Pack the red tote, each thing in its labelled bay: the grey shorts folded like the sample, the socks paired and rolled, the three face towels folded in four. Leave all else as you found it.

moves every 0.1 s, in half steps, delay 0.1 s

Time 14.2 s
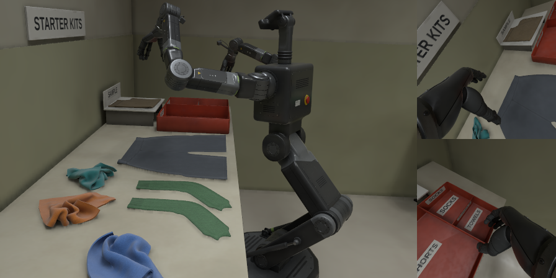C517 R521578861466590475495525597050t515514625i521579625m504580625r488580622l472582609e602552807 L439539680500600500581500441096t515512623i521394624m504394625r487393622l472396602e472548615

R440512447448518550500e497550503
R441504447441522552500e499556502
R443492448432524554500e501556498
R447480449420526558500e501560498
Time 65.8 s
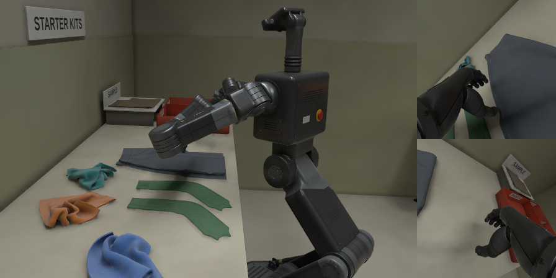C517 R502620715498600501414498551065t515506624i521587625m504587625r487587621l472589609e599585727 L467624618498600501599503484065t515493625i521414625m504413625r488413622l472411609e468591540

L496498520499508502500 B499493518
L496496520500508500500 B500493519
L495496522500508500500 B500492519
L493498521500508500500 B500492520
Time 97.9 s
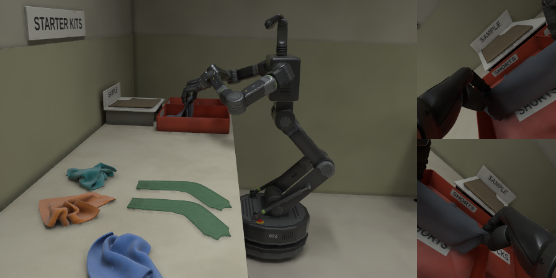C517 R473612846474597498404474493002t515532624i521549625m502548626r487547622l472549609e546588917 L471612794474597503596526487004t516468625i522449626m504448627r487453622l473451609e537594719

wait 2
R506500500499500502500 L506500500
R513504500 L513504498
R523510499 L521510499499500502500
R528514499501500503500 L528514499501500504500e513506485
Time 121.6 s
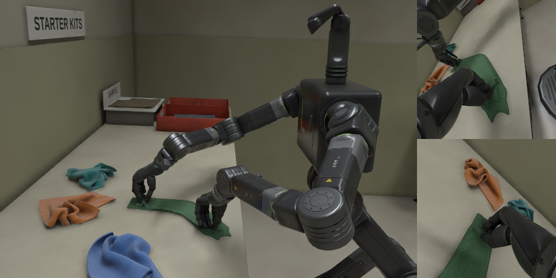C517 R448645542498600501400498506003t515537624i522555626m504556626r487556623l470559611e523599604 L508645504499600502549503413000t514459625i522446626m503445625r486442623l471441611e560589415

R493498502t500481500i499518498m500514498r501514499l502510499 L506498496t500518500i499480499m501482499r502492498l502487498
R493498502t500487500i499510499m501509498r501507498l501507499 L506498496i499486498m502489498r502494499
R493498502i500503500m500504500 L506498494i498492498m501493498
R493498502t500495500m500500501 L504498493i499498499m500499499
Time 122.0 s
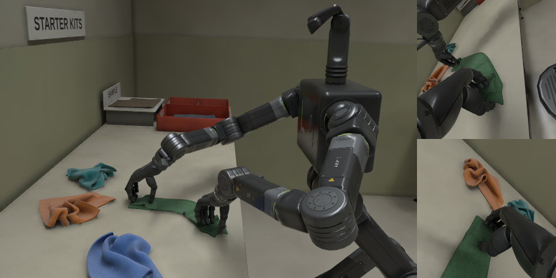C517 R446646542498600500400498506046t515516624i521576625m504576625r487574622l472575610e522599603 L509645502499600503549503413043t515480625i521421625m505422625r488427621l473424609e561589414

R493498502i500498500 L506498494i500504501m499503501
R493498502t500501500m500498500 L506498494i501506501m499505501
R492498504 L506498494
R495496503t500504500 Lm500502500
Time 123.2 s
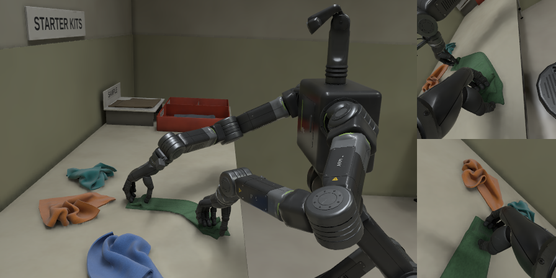C517 R444645542498600500400498506033t516524624i521571625m504572625r487570622l473572610e522598602 L510645500499600503549503413041t515481625i521425625m504425625r488425621l473423609e563587413

Ri500498500m500497500r500497500l500497500
Rt499498501l500497500
Rr500498500
R501494503t500498501r500498500l500498500 L502500501
R501484503m500499500r500498500l500498500 L502502501m499500499
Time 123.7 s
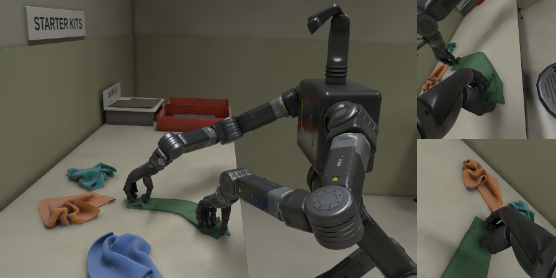C517 R444645542498600500400497506028t515526624i521568625m504569625r487566622l472567610e522598602 L510645500499600503549503413040t515481625i521426625m505426626r488425621l473423609e563587413

R501468503t500499500r500498500 L502504501
R502448501t500498501i500502501m500502501r500501500l500502500 L502504501
R502444501t500494500i500506500m500506500r500511500l501509500e487472506
R502460501i500505500m500506500l501509500
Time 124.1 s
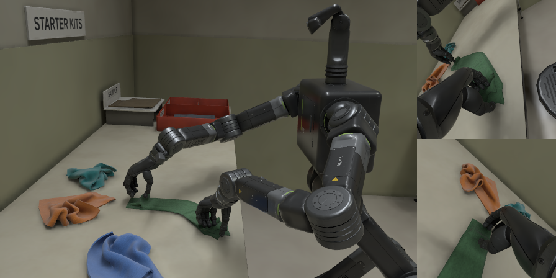C517 R444639542497600500400497506031t515524624i521570625m504569625r487565622l472567610e521596602 L510646500499600503549503413040t515481625i521426625m504426625r488425621l473423609e563587413

Rl500508499 Li500500501
Lm500499501
hold
Lt500498500i500502500m500500501l500502500
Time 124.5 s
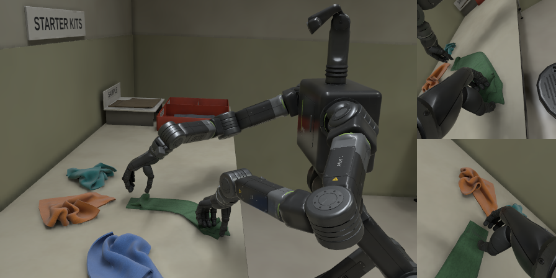C517 R444636542497600501400497506040t515520624i521574625m504574625r487575622l473577609e520594603 L510646500498600503549503413040t515481625i521426626m504426625r488425621l473423609e563587413

R508476513499496502500 L501502503t500494499i500506499m500505500r500504500l500506500
R518446529499494504500 L501502504i500506500
R531426554501492504500 L500502506t500494500i500506500m500505500r500504500l500505500
R545430574501492504500 L499502508i500505500m500504500r500504500l500505500
R555442589501492503500 L499502508t500497500i500506499m500504500r500504500l500505500
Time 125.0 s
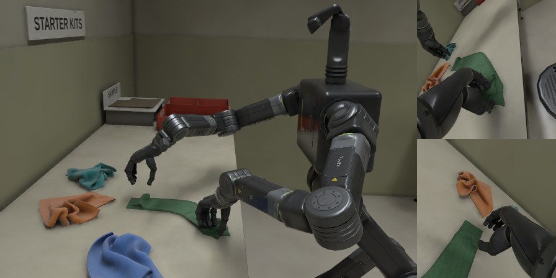C517 R446630545496600500400496504040t515519624i521574625m504574625r487575622l472577609e520592610 L510646501498600503549503413031t515476624i521431626m504430625r488429621l473429609e563588413

R559452595499492502500 L498502508t500495500i500506500m500504501r500504500l500505500
R559458597499494502500e542488604 L498502506t500495500m500504501r500504500l500505500
R559460597499494502500e548484604 L498502506t500496500i500504500m500504501r500504500l500504500
R560462600499494502500e556480600 L500502506t500495500i500505500m500504500r500504500l500504500
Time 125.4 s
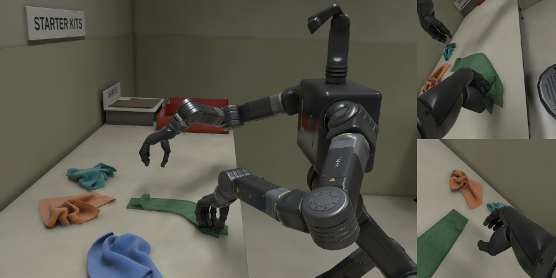C517 R457618564493600500400493498040t515519624i521574625m504574625r487575622l472577609e527591630 L509646502498600503549503413018t515470625i521438626m504437625r488434621l473436609e562589414

R560460600499492502500 L499504508t500495500i500505500m500505500r500504500l500504500
R559460597500492500500 L498504508t500495500i500505500m500504500r500504500l500504500
R559460597501492498500 L498504508t500495500i500505500m500504501r500504500l500504500
R559462597501492498500 Lt500494500i500505500m500503501r500504500l500504500
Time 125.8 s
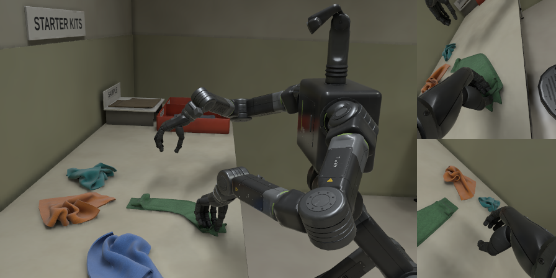C517 R467611582491600499401490493040t515519624i521574625m504574625r487575622l472577609e538587648 L508646504498600503549503413006t515465625i521444625m504443625r488439621l473441609e560589415

R558462599 L501504504t500494500i500505500m500504501r500504500l500504500
R555466596500494500500 Lt500493499i500505499m500504500r500504500l500505500
R552470591501494498500 L501504503t500492499i500506498m500505500r500504500l500505500
R545474580501494498500 Lt501495499m500505500r500504500l500505500
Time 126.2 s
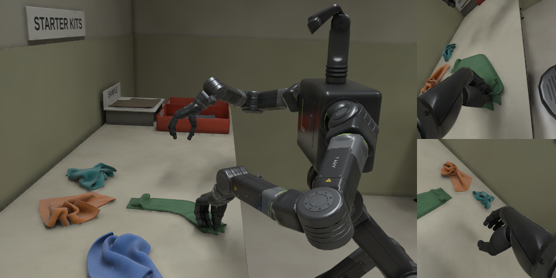C517 R478604601491600499401491489040t515519624i521574625m504574625r487575622l472577609e554581664 L508646505498600503549503413000t514464626i521449626m504448625r488444621l473446609e560590416

R539478567500496500500 Lt501493498i500502500m500501500r500505500
R529484552500496500500 Lt501487496i499505499m500501499r500507500
R522490537 Lt502481494i499508497m500502498r500505500
R512494523 Lt502479492i499509496m500504498
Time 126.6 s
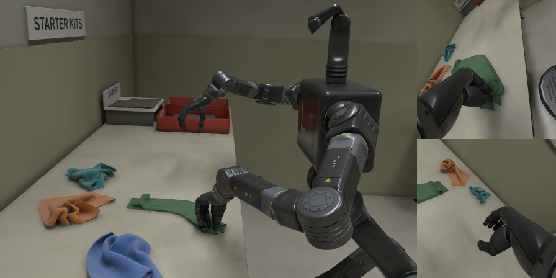C517 R486600615491600499401491486040t515519624i521574625m504574625r487575622l472577609e569573672 L508646505498600502549503413000t514463626i521449626m504450625r488450622l473451609e559590416

R505496510
Lt502478493
Li499508497
hold
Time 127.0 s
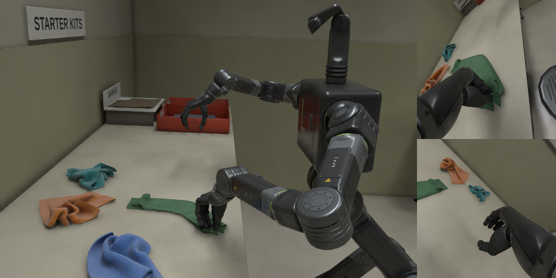C517 R487599618491600499402491485040t515519624i521574625m504574625r487575622l472577609e572571674 L508646505498600503549503413000t514464626i521451625m504450625r488453621l473451609e559590416

hold
hold
R499500497
R497500495
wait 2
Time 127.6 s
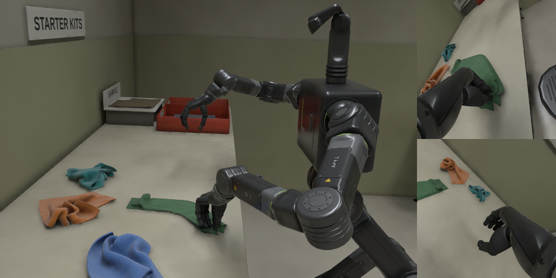C517 R487599617491600499401491485040t515519624i521574625m504574625r487575622l472577609e572571674 L508646505498600502549503413000t514463626i521450626m504450625r488453621l473451609e559590416

hold
L501502498497500497500
L500496500493500496500
L499492502487500494500
L499486504482500490500
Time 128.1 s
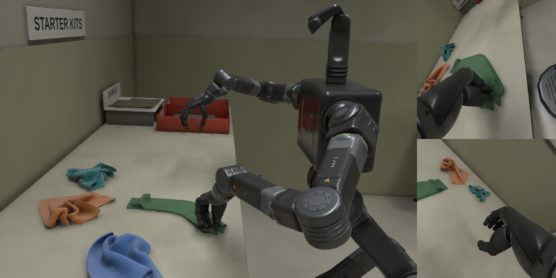C517 R487599617491600499401491485040t515519624i521574625m504574625r487575622l472577609e572572673 L508646505500600501549501413000t514463626i521450626m504450625r488453621l473451609e558590416

L496480507478500489500
L495478509475500486500
L494480511471500484500
L494482513470502484500
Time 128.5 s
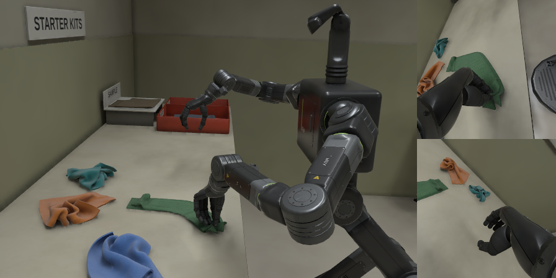C517 R487599617491600499401491485040t515519624i521574625m504574625r487575622l472577609e572572673 L508643506507599488549486414000t515463626i521450626m504451625r488453621l473451609e551590421

L494486513470500484500
L493488515470500484500
L493490515470500484500
L493492516470500484500
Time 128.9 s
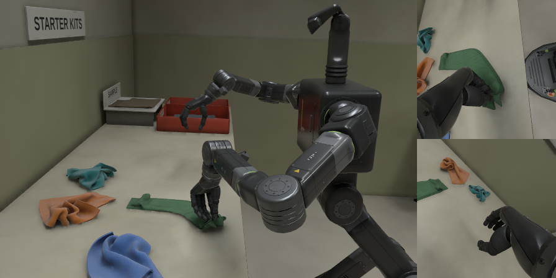C517 R487600617491600499401491485040t515519624i521574625m504574625r487575622l472577609e572572673 L507640507517593469546464419000t515463626i521450626m504451625r488453621l473451609e539589431

L490494518470500484500
L490496518470500484500
L489498520470500484500
L489502520470500484500
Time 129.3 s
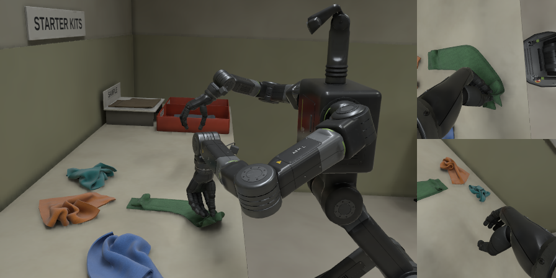C517 R487600617491600499401491485040t515519624i521574625m504574625r487575622l472577609e572572673 L505639510527583451541444428000t515462626i521450626m504451625r488453621l473451609e529588443

L489506522471500484500
L489512522471502484500e467490575
L491514522475502486500e473488569
L490514518480500489500e478486560
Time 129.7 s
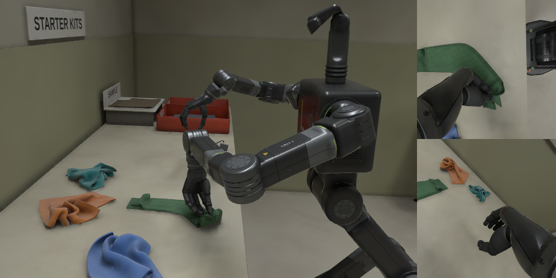C517 R487600617491600499401491485040t515519624i521574625m504574625r487575622l472577609e572572673 L503639514536568436533427441000t514462626i521450626m504451625r488453621l473451609e521587458

L494510513485500493500e485488546
L495508509490500497500e488488532
L499504504494500498500e492492518
hold
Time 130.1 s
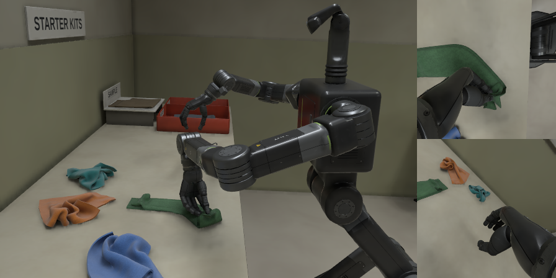C517 R487600617491600499401491485040t515519624i521574625m504574625r487575622l472577609e572572673 L501641517540558429528419449000t514462626i521450626m504451625r488453621l473451609e518584467

hold
L503498499
R503498499
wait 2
L501500496
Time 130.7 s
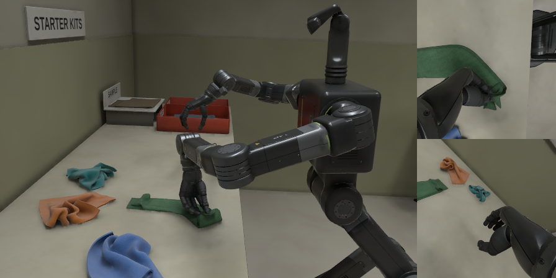C517 R487600617491600499401491485040t515519624i521574625m504574625r487575622l472577609e572572673 L501642517540557428528418450000t514462626i521450626m504451625r488453621l473451609e517584468

hold
hold
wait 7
L499498504
L494498511
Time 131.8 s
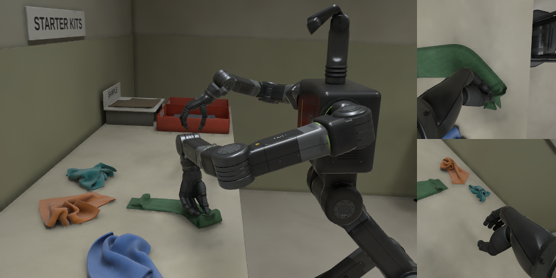C517 R487600617491600499401491485040t515519624i521574625m504574625r487575622l472577609e572572673 L501642517540557428528418450000t514462626i521450626m504451625r488453621l473451609e517584468

L493500516
L492502518
L493502515
L495502509
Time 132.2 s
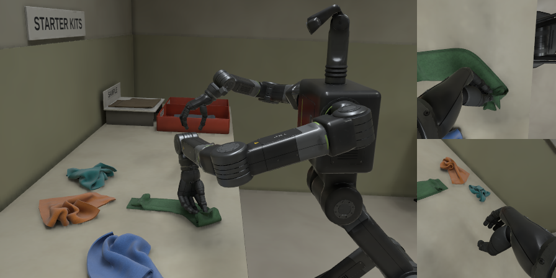C517 R487600617491600499401491485040t515519624i521574625m504574625r487575622l472577609e572572673 L499642520540557428528418450000t514462626i521450626m504451625r488453621l473451609e517584471

hold
hold
L503498499
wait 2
L500498500506500502500
L500498500513500506500t502485495i499504498m500499500r499495501l498496501
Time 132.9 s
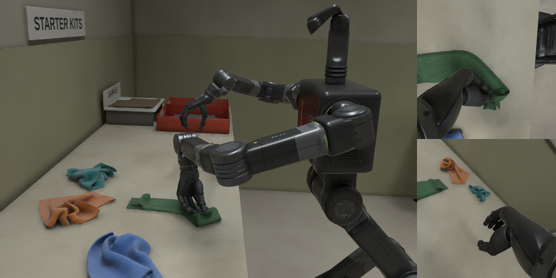C517 R487600617491600499401491485040t515519624i521574625m504574625r487575622l472577609e572572673 L499643521540557428528418450000t514462626i521450626m504451625r488453621l473451609e517584473

L500498500522500511500t501503498i500489501m500485501r499482502l497484502
L499498502527500515500t501519499i500476501m500473502r499474501l499472501
L499498502530500516500t501525499i500474499m501478501r500473500
L499498504532500519500m501484500r501485499
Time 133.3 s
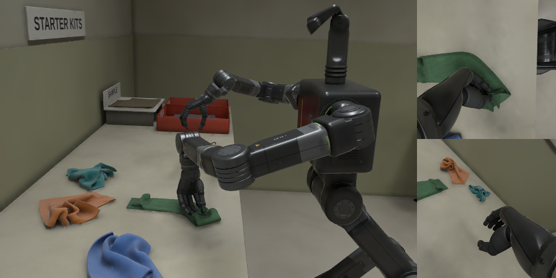C517 R487600617491600499401491485040t515519624i521574625m504574625r487575622l472577609e572572673 L498643522536568436533426441012t515466625i521440627m504439625r487437623l470435611e518585467

L499502504534500517500i500487498m500482499r501491498l502492498
L499504504532500517500t500503500i500489500m500483500r501493499
L499502504530500516500i500489500m500485500
L499502502529500516500i500491501m500488501r500497500l500499500
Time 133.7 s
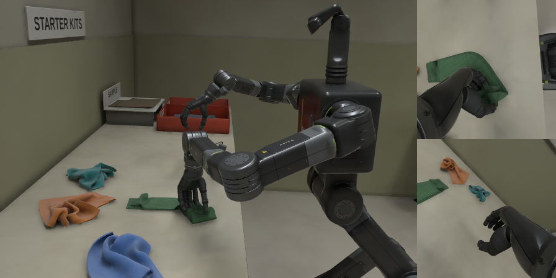C517 R487600617491600499401491485040t515519624i521574625m504574625r487575622l472577609e572572673 L497643523526584452541445427048t515486624i521424624m504423624r488420621l472419609e522586456

L499500502527500513500t500499500i500492500
L500496500525500512500r500502500
L501488498525500512500i500496500m500498501e527502456
L501478496529500516500i500499501m500500501
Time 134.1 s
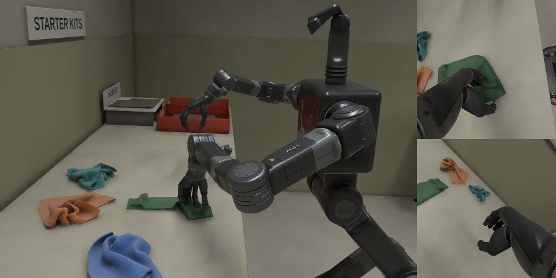C517 R487600617491600499401491485040t515519624i521574625m504574625r487575622l472577609e572572673 L497643525519592466545461419055t515486624i521417625m504414624r488417621l473418609e527589447

L506470489532500517500i500504501m500506501r500501500
L512470483534500517500i500506500m500507500
L514472477532500517500i500505500m500506500
L514476477527500515500
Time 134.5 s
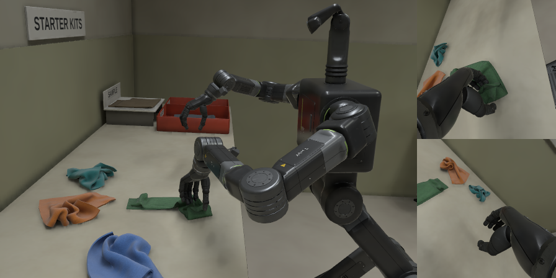C517 R487600617491600499401491485040t515519624i521574625m504574625r487575622l472577609e572571673 L497638524507599487548485414053t515485624i521418625m504417625r488420621l473418609e534589437

L509486484518500510500
hold
L501498498
hold
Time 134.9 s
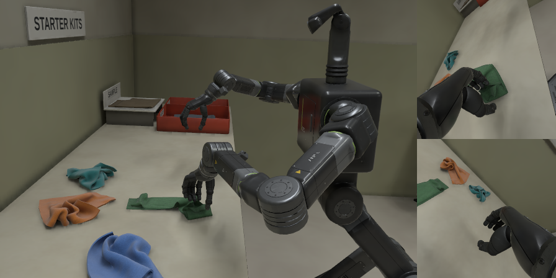C517 R487600617491600499401491485040t515519624i521574625m504574625r487575622l472577609e572571673 L498635522500600500549500413050t515485624i521420625m504420625r488420621l473418609e541590429

hold
hold
hold
L499502502504500501500t500497500i500504500m500504500r500504500l500504500
L496504507507502504500i500502500m500501500r500506500l500506500
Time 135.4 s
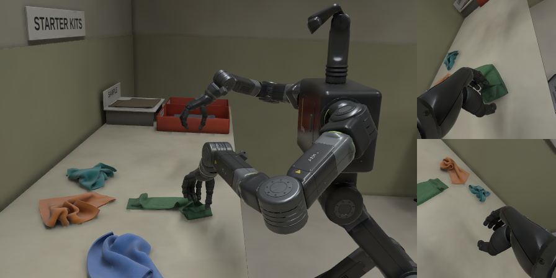C517 R487600617491600499401491485040t515519624i521574625m504574625r487575622l472577609e572571673 L498635522500600500549500413050t515485624i521420625m504420625r488420621l473418609e541590429

L491510510511504506500t500492499i500504499m500502499r500506500
L490516511513504506500t500501500i500501500m499500500r500502500l500501500
L492524510515506507500t500496500i500503500m500502500r500504500l500503500
L496528507515504507500t500501500i500500501r500498500l500498500
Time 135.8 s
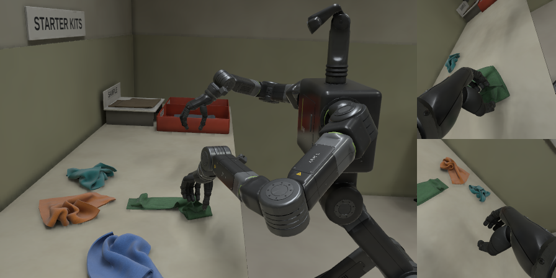C517 R487600617491600499401491485040t515519624i521574625m504574625r487575622l472577609e572571673 L497637523497600505547505412042t515480624i521424625m504423625r488426621l473424609e542592429

L497530501t500496500i500502500m500501500r500502500l500503500
L501530498t500502500i500499500m500501500r500497500l500498500
L501524498501500503500
L503518499i500499500
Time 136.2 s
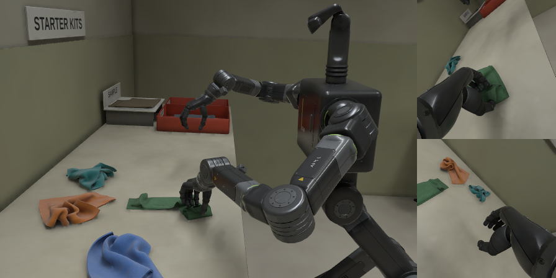C517 R487600617491600499401491485040t515519624i521574625m504574625r487575622l472577609e572571673 L496642525494599512545513412040t515479624i521426625m504424625r488426621l473425609e545595429

L503510499
hold
L501500498
hold
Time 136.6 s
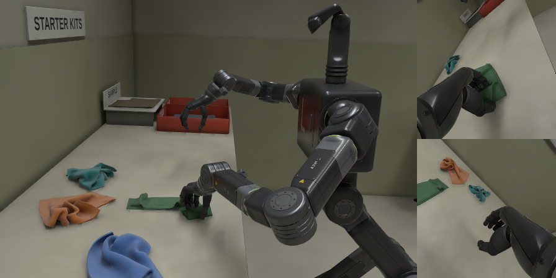C517 R487600617491600499401491485040t515519624i521574625m504574625r487575622l472577609e572571673 L496645525493599513545514412042t515482624i521425625m504425625r488424621l473423609e546596429

hold
Lt500499500i500501500
L501498498502500501500t500494500i500506500m500506500r500506500l500506500
L503498497504500501500t500488500i500512500m500511500r500511500l500512500
L504498495506500502500t500489500i500512500m500512500r500512500l500512500
L504500493506500502500t500498500i500502500m500501500r500506500l500505500
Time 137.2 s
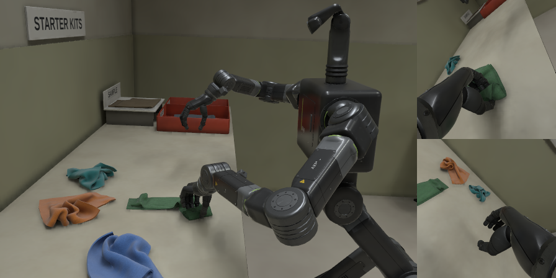C517 R487600617491600499401491485040t515519624i521574625m504574625r487575622l472577609e572571673 L496645525493599514545516412026t515474624i521433626m504432625r488432621l473431609e546596428

L502500492507500504500t500493498i500504498m500501499r500506500l500504500
L505500491509500505500t500497500i500503500m500503500r500502500l500501500
L505498491511500506500t500497500i500504500m500502500r500505500l500504500
L505498491511500506500t500494498i500505499m500502499
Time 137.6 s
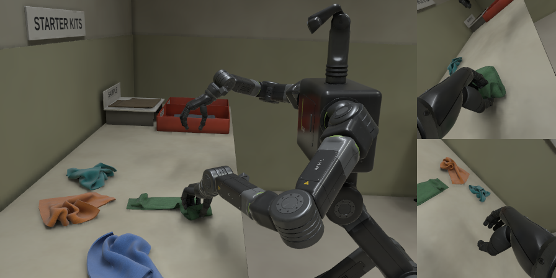C517 R487600617491600499401491485040t515519624i521574625m504574625r487575622l472577609e572571673 L496645524490598519544521413017t515469624i521437625m504436625r488438622l473436609e549597426

L502500492513500506500t500501500i500501500m500501500r500501500l500501500
L502500492513500506500t500496499i500503499r500502500l500502500
L502500494510500503500t500502501i500499500r500497500l500497500
Lt500499500i500501500r500501500l500501500
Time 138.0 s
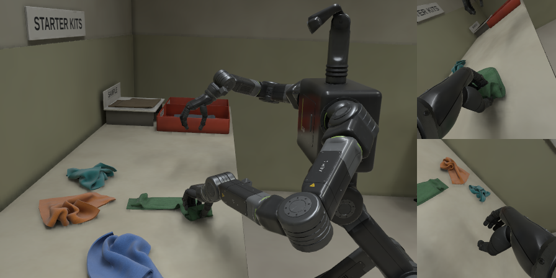C517 R487600617491600499401491485040t515519624i521574625m504574625r487575622l472577609e572571673 L497645523487596526543529415015t515468624i521439625m504437625r488440622l473438609e553597424

Lt500494498i500504499m500501499r500503500l500502500
Lt500499500i499500500m500501500r500501500l500501500
Lt500495499i500502499m500502500r500502500l500502500
Lt501491498i500504499m500503500
Lt500502501i500499500m500500501r500496500l500496500
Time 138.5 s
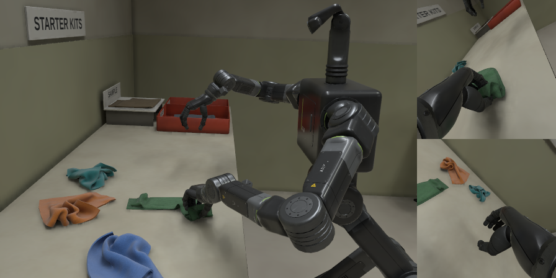C517 R487600617491600499401491485040t515519624i521574625m504574625r487575622l472577609e572571673 L497645523486595527543531415013t515466623i521439625m504438625r488441622l473439609e553597423

Lt500505502i500499501m500499501
Lt500506502i500499501m500499500r500495499
Lr500499500
hold
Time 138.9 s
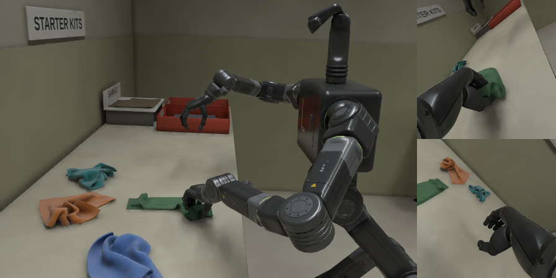C517 R487600617491600499401491485040t515519624i521574625m504574625r487575622l472577609e572571673 L497645523486595528543531415015t515468625i521438626m504438626r488437622l473436609e553597423

Lt500502500r500501500
Lt500503500m500499500
Lt500509500i500494500m500494500r500494500l500494500
L499500502496500499500t500516499i500488499m500488500r500490500l500490500
L498500506492500498500t500521499i500486500m500486500r500487500l500486500
L497498510489500494500t500520499r500490500
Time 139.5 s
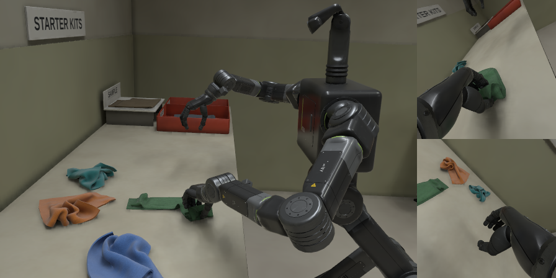C517 R487600617491600499401491485040t515519624i521574625m504574625r487575622l472577609e572571673 L497645523487595527543530415026t515473624i521432626m504432625r488432622l473430609e553597423

L495500509487500494500t500516499i500496500
L495500509489500494500r500498500
L495498509490500497500t500506500
L495496509494500498500t500502501
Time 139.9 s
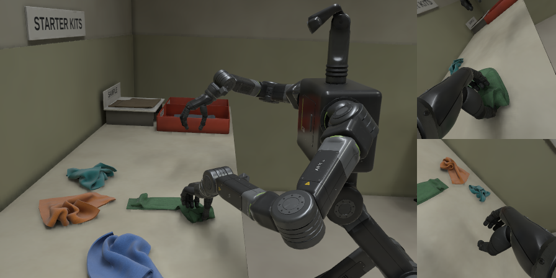C517 R487600617491600499401491485040t515519624i521574625m504574625r487575622l472577609e572571673 L496645525490597520544523413052t515490623i521423626m504423625r488422622l473420609e549597426

L495496509t500499501
L498496508t500496501
L499496502508500502500t500493501
L502494494516500507500t500492501
